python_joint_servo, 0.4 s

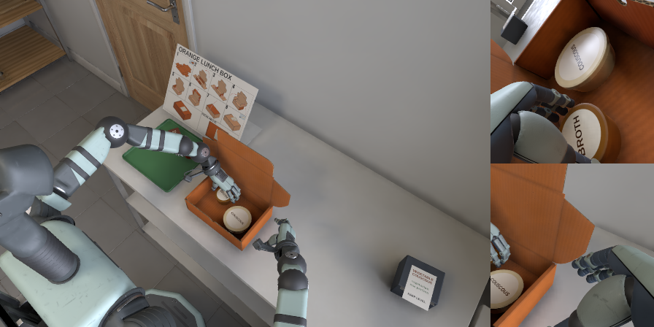R joints 129 76 48 117 33 -9 -40, 481 -234 197, -6 58 -81, 99 11 0, 81, tips 12 -10 103, 18 89 104, 4 90 105, -11 90 102. L joints 101 12 39 70 4 -30 -89, 559 25 38, 0 1 -100, -14 99 1, 78, tips 13 6 105, 18 -85 106, 3 -85 105, -11 -85 102. Torso joints 681. Base. Camera 111 -450 1166, 44 37 -82, 64 -77 0
right.servo_j([2.257, 1.331, 0.835, 2.040, 0.571, -0.149, -0.694])
right.gripper.move(0.081)
right.move_thumb(0.012, -0.010, 0.103)
right.move_index(0.018, 0.089, 0.104)
right.move_middle(0.004, 0.090, 0.105)
right.move_ring(-0.011, 0.090, 0.102)
left.servo_j([1.756, 0.209, 0.678, 1.228, 0.074, -0.530, -1.545])
left.gripper.move(0.078)
left.move_thumb(0.013, 0.006, 0.105)
left.move_index(0.018, -0.085, 0.106)
left.move_middle(0.003, -0.085, 0.105)
left.move_ring(-0.011, -0.085, 0.102)
torso.move(0.681)
base.move(0.000, 0.000, 0.000)

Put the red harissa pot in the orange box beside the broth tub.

right.servo_j([2.257, 1.330, 0.835, 2.041, 0.571, -0.148, -0.692])
right.move_middle(0.004, 0.089, 0.105)
left.servo_j([1.963, 0.326, 0.717, 1.418, 0.169, -0.547, -1.504])
left.move_thumb(0.013, 0.007, 0.105)
